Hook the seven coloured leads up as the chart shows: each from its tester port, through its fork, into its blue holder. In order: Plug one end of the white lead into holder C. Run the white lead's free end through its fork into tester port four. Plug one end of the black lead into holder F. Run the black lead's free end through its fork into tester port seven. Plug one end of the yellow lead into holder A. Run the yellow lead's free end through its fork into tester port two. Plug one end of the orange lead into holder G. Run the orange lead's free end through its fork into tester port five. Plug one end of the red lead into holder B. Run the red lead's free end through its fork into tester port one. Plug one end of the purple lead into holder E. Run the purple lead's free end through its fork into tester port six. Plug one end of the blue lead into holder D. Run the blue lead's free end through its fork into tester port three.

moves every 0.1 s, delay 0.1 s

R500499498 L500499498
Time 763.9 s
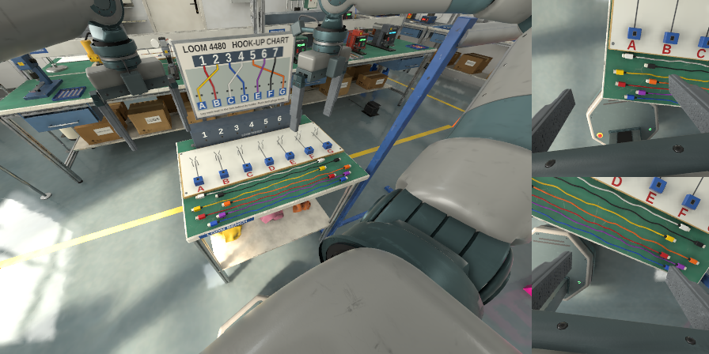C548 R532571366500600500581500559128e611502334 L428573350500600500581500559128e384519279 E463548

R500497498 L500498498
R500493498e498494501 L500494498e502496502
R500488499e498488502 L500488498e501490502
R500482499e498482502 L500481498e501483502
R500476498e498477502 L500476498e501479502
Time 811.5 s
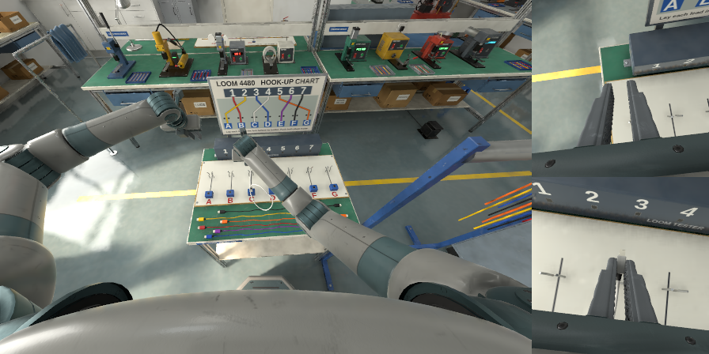C555 R479674397498587548600500505011e537632301 L422636401497587550600500506019e363577308 E500554

R499527511
R499523510
R499521509
R500519509
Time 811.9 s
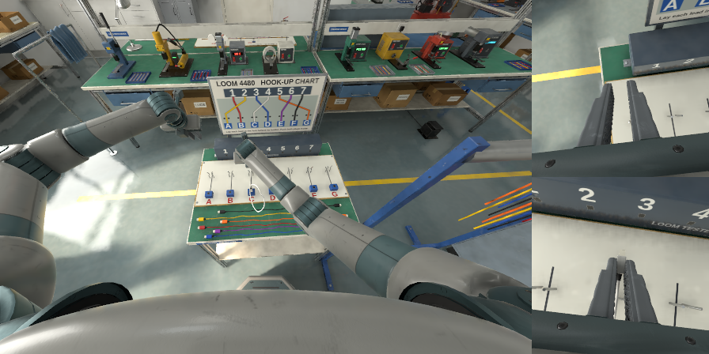C555 R479684402497587549600500505010e534630303 L422636401498587550600500506019e363577308 E500554

R500517509
R505512508
R512505507
R523499506
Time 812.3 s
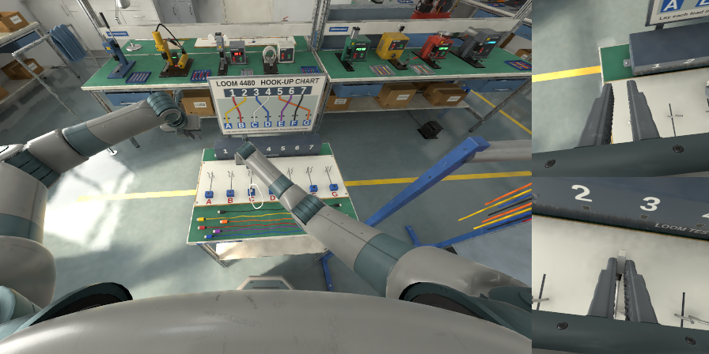C555 R480689405497587549600500505010e534628304 L422636401498587550600500506019e363577308 E500554

R533495507
R540495508e529502505
R545495509
R544496511
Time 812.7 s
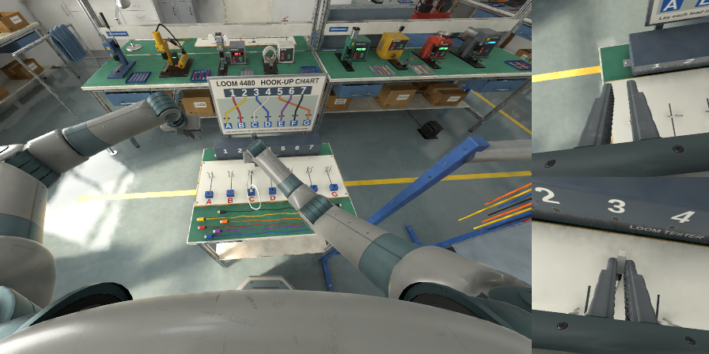C555 R490688408497587549600500505010e540630304 L422636401498587550600500506019e363577308 E500554

R539497514
R530498516
R520500517
R512500513
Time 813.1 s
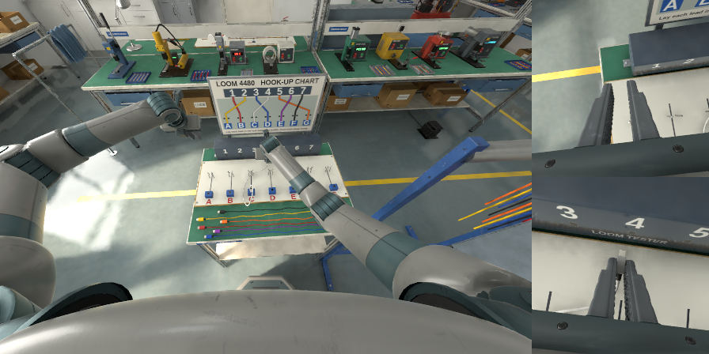C555 R502688412497587549600500506010e549629306 L422636401498587550600500506019e363577308 E500554

R506499507
hold
hold
hold
hold
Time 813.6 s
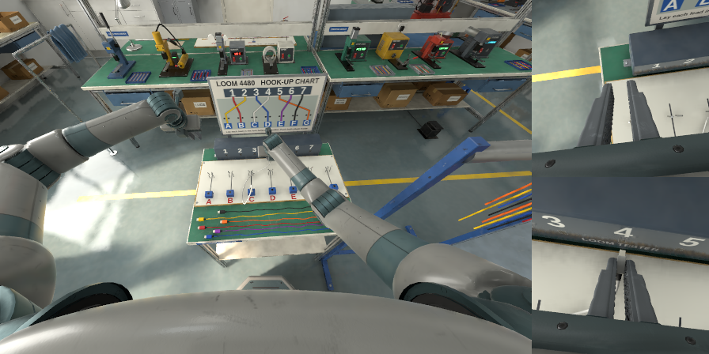C555 R505688415497587549600500506010e549628308 L422636401498587550600500506019e363577308 E500554

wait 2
R499497501
R498495503
R498495505
R499496506
R500498507
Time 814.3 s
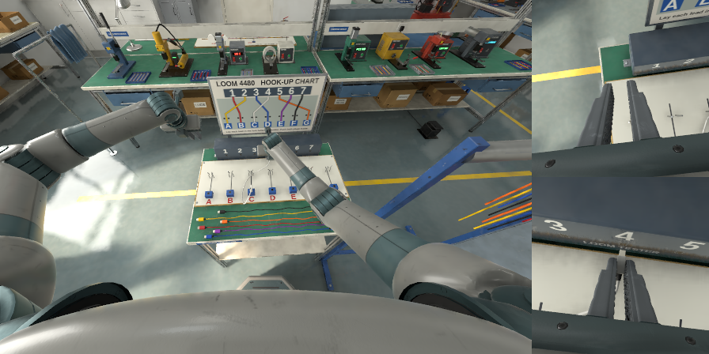C555 R504687416497587549600500506010e548626309 L422636401498587550600500506019e363577308 E500554

R501498507
R501498507
R500498508
R500498509501500500500
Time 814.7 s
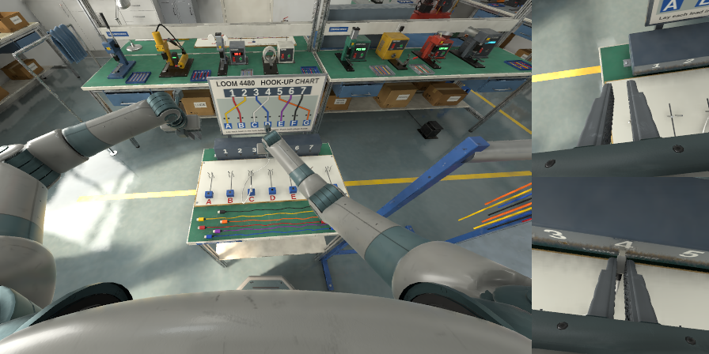C555 R504687419497587548600500506010e547624312 L422636401498587550600500506019e363577308 E500554

R500498511
hold
hold
hold
